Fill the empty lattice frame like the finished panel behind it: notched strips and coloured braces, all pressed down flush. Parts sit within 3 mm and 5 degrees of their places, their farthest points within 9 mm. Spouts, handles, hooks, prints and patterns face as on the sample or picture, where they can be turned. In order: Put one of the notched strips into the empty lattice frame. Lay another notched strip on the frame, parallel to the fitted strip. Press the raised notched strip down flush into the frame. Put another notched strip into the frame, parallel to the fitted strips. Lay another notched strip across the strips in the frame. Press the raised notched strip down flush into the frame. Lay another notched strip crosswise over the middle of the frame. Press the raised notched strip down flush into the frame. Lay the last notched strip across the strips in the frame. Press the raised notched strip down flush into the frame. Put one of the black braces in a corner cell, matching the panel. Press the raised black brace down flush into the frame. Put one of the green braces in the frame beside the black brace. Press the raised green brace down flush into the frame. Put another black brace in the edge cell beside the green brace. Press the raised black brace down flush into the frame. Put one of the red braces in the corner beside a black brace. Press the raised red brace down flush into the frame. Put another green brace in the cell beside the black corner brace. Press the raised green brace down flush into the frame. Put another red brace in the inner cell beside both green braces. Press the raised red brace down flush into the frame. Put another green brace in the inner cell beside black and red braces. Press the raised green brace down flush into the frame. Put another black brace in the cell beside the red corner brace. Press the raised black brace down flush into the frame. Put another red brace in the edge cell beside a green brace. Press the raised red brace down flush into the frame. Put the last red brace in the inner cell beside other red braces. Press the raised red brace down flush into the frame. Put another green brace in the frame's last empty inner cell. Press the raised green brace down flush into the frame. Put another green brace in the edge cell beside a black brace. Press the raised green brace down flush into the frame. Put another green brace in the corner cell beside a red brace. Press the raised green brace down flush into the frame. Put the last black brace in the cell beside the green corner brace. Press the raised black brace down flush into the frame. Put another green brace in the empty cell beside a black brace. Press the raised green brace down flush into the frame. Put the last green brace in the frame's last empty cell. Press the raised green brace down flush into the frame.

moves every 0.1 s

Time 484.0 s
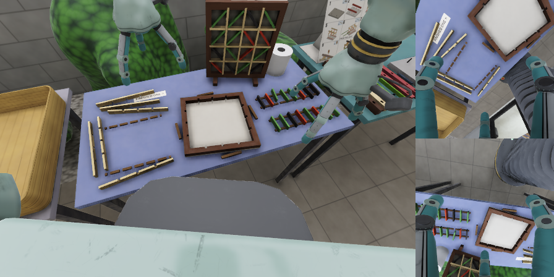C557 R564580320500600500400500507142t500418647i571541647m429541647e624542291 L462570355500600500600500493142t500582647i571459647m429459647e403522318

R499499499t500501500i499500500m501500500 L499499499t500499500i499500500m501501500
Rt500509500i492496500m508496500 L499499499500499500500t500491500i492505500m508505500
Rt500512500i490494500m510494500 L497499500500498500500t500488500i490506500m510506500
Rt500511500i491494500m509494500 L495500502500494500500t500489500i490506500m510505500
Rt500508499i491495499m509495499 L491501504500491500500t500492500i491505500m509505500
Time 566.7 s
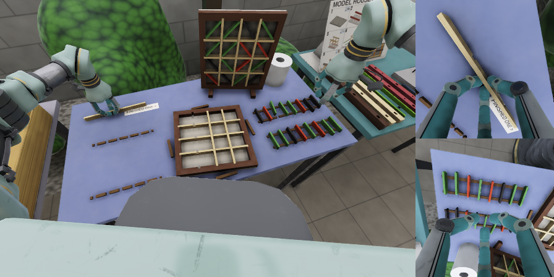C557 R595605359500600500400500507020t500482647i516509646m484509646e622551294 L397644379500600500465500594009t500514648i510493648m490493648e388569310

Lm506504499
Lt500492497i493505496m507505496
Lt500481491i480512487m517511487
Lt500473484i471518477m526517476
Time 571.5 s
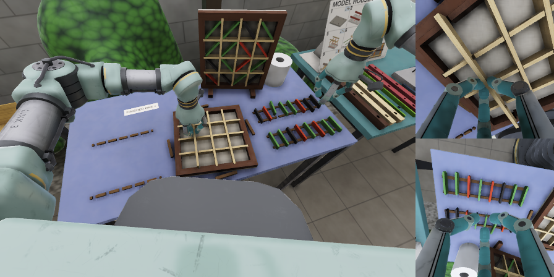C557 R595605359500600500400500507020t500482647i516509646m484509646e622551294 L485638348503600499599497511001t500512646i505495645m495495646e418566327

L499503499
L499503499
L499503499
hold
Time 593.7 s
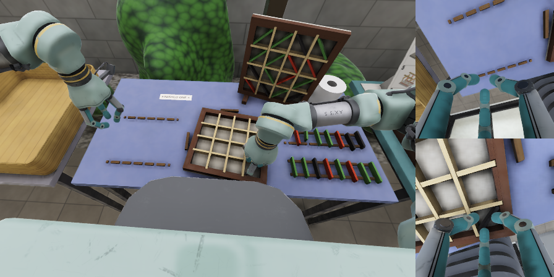C557 R538636314499600502555502416026t500480647i518512648m481510649e606564307 L425606337500600499599500514021t500518647i517491647m484491647e370544293

R527477499500482500500i498498499m503499499
R540487499500474500500m503499498
R550494500499467500500m503499498
R556500500499462500500i499499499
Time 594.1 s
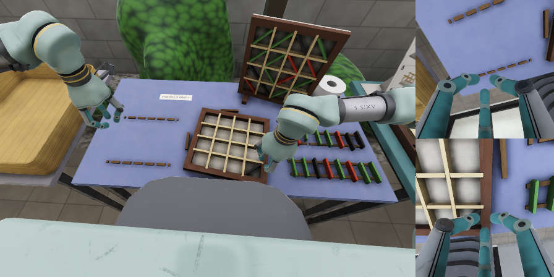C557 R550632315499600501576502435021t500481647i516510647m484509647e616556301 L424606337500600500599500514021t500518647i517491647m484491647e370544293

R558505501499460499500
R558510500500461499500
R555513500500462499500
R548513500500467499500
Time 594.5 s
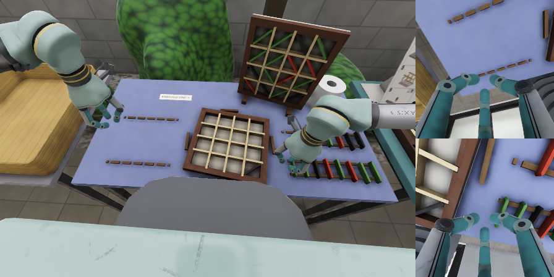C557 R569635315499600500597501474021t500481647i515509647m484509647e627552288 L424606337500600500599500514021t500518647i517491647m484491647e369544293

R536510500500474499500e514493480
R523507500500483499500
R512503500
hold
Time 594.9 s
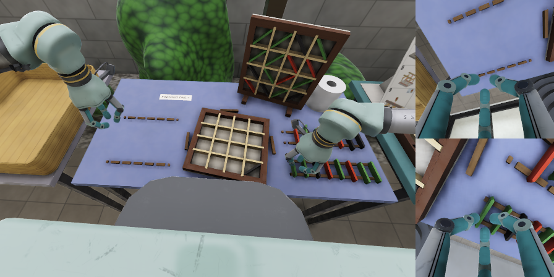C557 R576638315500600500600500493021t500481647i515509647m484509647e631550282 L424606337500600500599500514021t500518647i517491647m484491647e369544293

R501499499
hold
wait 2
R499503501
R499507502500499501500
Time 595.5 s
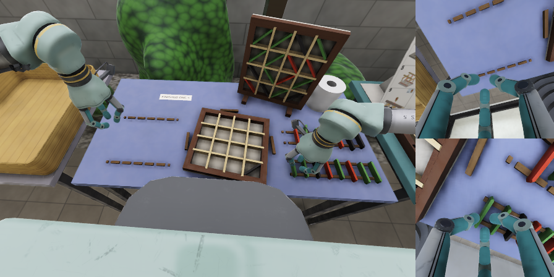C557 R576638316500600500600500493021t500481647i515509647m484509647e631550282 L424606337500600500599500514021t500518647i517491647m484491647e369544293

R499512502
R499514501
R500513500
R500510499
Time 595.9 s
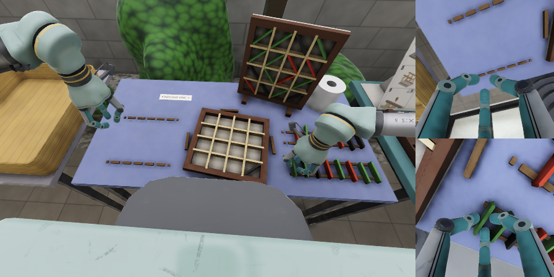C557 R576643316500600500600500494021t500481647i515509647m484509647e631553283 L424606337500600500599500514021t500518647i517491647m484491647e369544293

hold
R500502499
hold
Rt500505500i496498500m504498500
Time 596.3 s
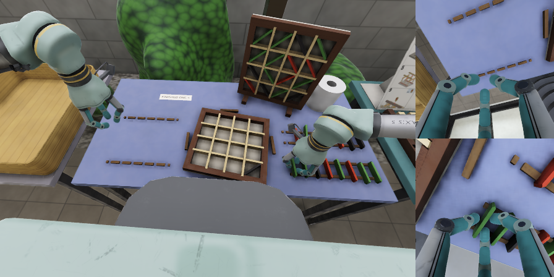C557 R576644316500600500600500494020t500481647i515509647m484509647e630554284 L424606337500600500599500514021t500518647i517491647m484491647e369544293

R500499499t500506500i496497500m505497500
Rt500506500i496497500m505497500
Rt500506500i495497500m505497500
Rt500501500i495497500m501499500
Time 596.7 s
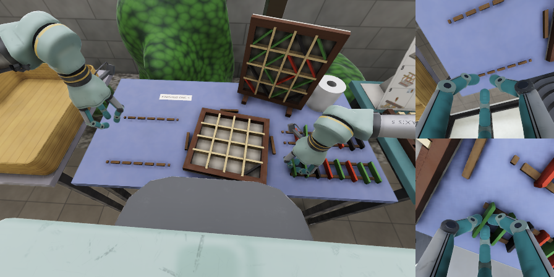C557 R576644316500600500600500494010t500487648i511507647m489507648e630554284 L424606337500600500599500514021t500518647i517491647m484491647e369544293

Rt500500499i495497499
Ri494496499m500499499
Rt500509497i493495496m508495496
Rt500520490i482488487m521488486
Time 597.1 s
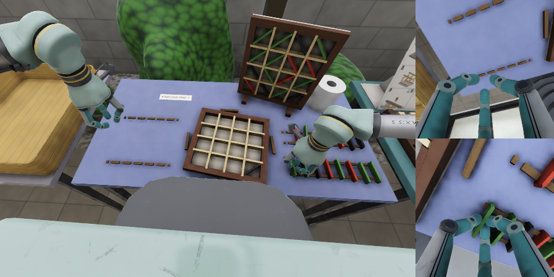C557 R576644316500600500600500494005t500487647i506506647m491506646e630554284 L424606337500600500599500514021t500518647i517491647m484491647e369544293

Rt500528483i474483476m530482476
Rt500529481i471480472m529481474
hold
Ri472481473
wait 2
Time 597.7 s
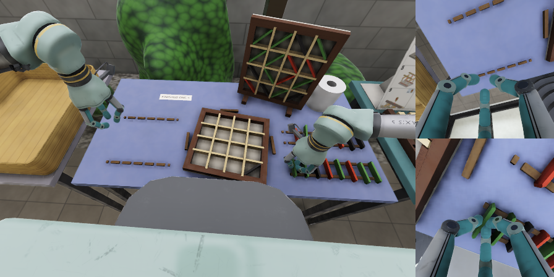C557 R576644316500600500600500494002t500489647i505506645m495506645e630554284 L424606337500600500599500514021t500518647i517491647m484491647e369544293

R500492499
R500485499
R499474499500501500500
R496468499500502500500
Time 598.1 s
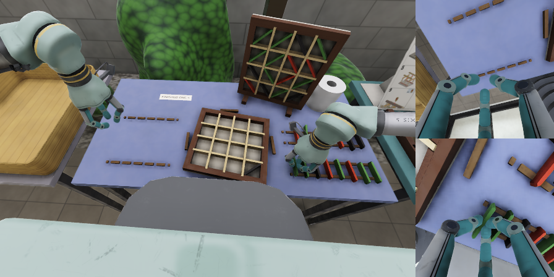C557 R576641316500600500600500493002t500489647i505506645m495506645e631552283 L424606337500600500599500514021t500518647i517491647m484491647e369544293

R486470499500507500500
R474476499500513500500
R457485498500522500500
R445493498500528500500
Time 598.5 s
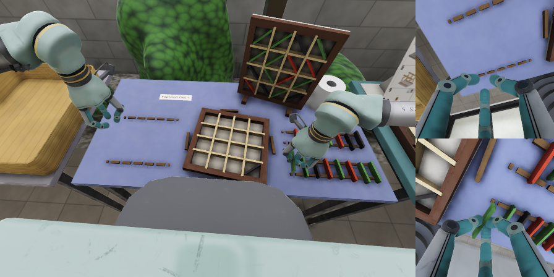C557 R569632316500600500598500481002t500489647i505506645m495506645e628549287 L424606337500600500599500514021t500518647i517491647m484491647e369544293

R436497498500532501500
R433500498501533501500e453517549
R432501497501534501500
R432503497501534501500
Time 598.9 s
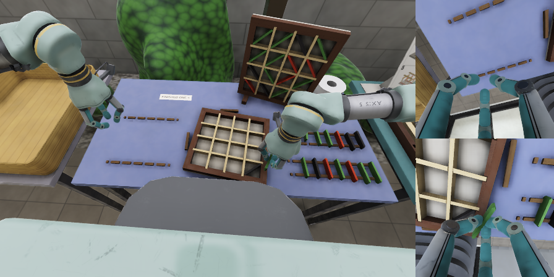C557 R548632316499600501585501448002t500489647i505506645m495506645e615554302 L424606337500600500599500514021t500518647i517491647m484491647e370544293

R435505497501534501500
R439506498501532501500
R452505498501525501500
R466504498500518501500
